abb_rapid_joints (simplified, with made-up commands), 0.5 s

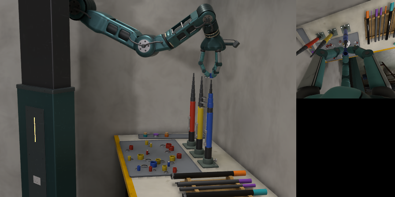R joints 73 58 68 40 -107 125, 310 -517 389, 0 0 -100, -100 -1 0, 11, tips 0 -14 152, 12 7 152, -13 7 152. Torso joints 734. Base. Camera -1062 -1232 548, 79 59 -17, 61 -80 1
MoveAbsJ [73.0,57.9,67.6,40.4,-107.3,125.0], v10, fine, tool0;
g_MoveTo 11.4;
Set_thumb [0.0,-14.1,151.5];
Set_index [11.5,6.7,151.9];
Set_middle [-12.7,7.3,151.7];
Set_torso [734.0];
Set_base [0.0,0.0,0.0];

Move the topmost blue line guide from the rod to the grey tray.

MoveAbsJ [73.0,58.8,67.4,40.6,-108.0,125.7], v20, fine, tool0;
g_MoveTo 0.0;
Set_thumb [0.0,-9.7,149.5];
Set_index [5.0,2.9,148.8];
Set_middle [-6.2,3.6,148.6];
